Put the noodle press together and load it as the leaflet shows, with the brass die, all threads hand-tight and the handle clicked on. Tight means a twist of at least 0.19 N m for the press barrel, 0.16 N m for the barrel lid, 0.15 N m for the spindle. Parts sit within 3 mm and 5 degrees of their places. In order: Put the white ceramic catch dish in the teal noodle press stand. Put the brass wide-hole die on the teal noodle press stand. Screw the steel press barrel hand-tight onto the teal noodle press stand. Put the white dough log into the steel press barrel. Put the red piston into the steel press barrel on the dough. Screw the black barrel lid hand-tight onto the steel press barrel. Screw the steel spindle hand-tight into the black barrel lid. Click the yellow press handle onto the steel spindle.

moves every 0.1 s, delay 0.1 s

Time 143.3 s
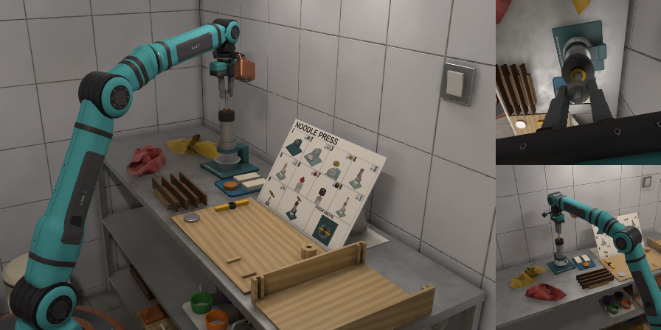C521 R481619725500600500583500556027

R499500498500547500500
R499500498500524500500
hold
hold
hold
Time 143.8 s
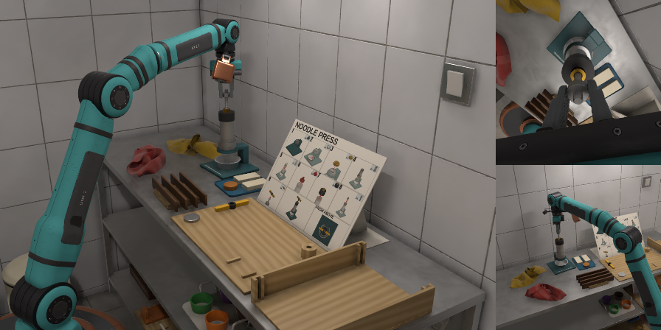C521 R481619725500600500600500508027

R499500498500501500525
hold
hold
hold
R499498499500491500500
R499498500500470500500
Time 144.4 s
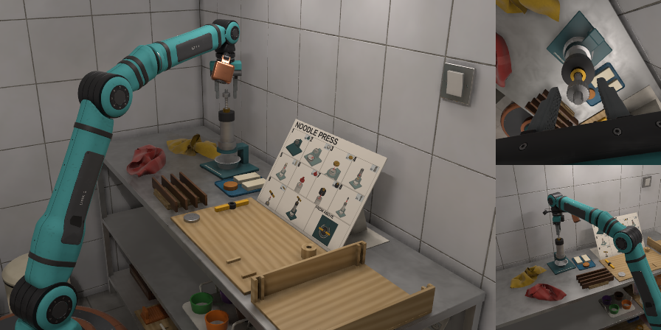C521 R481620725500600500600500507052

R499498500500450500500
R499498499500439500500
R499498499500436500500
R500498499500436500500
R500499499500436500500
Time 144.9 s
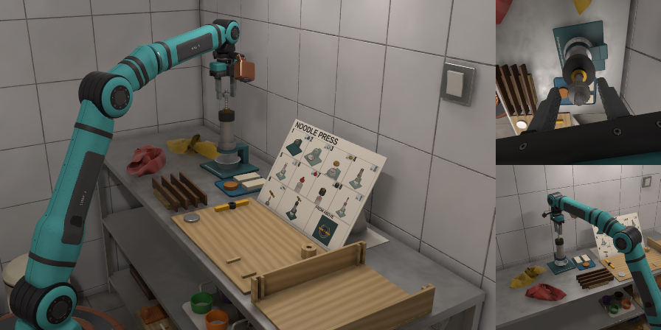C521 R481619725500600500562500579052

R500499498501436500500
R499498498501436500500
R499498498501436500500
R499498499500436499500
R499499499501436500500
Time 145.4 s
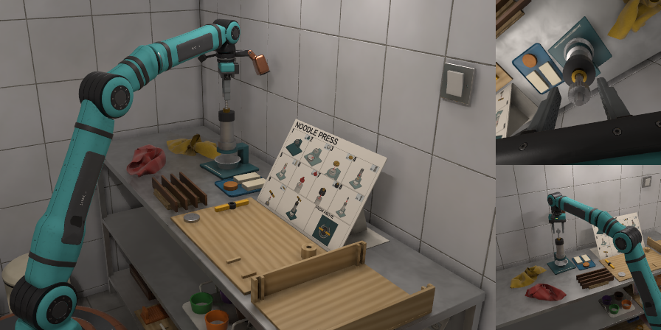C521 R481619725500600500474500597052

R499498499501436500500
R500498498500437500500
R500498498500437500500
R499498499500436500500
R499498499500436500500
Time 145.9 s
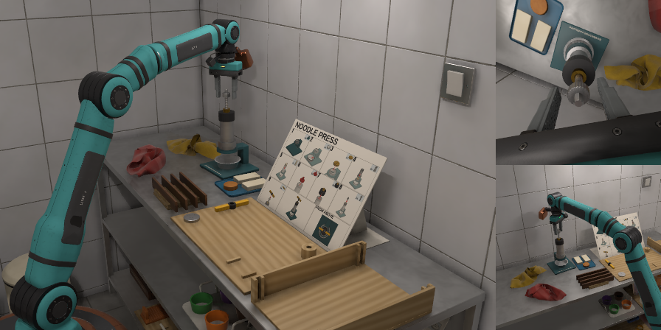C521 R481620725500600499402500517052

R499498499500436500500
R500499498500436501500
R500499498500436501500
R500499498500436501500
R499498499500437500500
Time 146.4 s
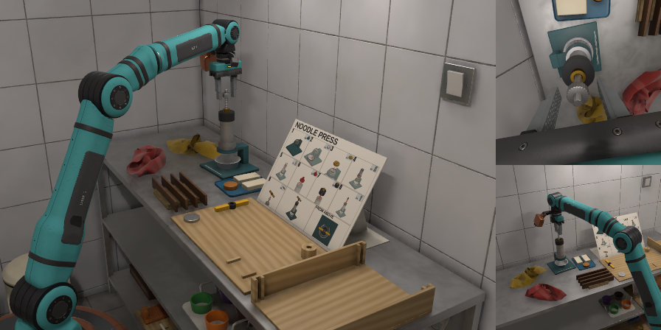C521 R481620725500600500435500424052

R499498499500437500500
R499498499500436500500
R499498499499436500500
R499498499499441500500
R499499499500461500500
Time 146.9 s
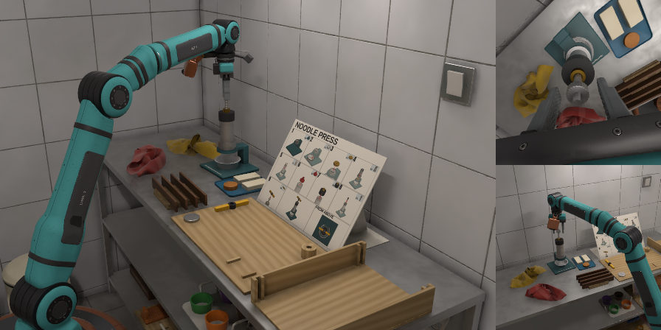C521 R481619725500600500531500405052

R500499498500483500460
R500498498500497500460
R499498499500500500460
R499498499500501500472
hold
